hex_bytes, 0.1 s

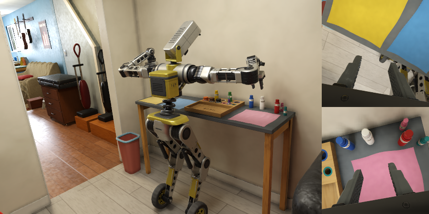R 620 405 1603, 30 91 29, 70 0 -72, 47. L -103 346 2115, 0 100 0, 86 0 -51, 50. Base. Camera 598, -3 29 96, 100 9 0

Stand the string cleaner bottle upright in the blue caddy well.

8167CD8348008008009298008008008008008008BC800800800
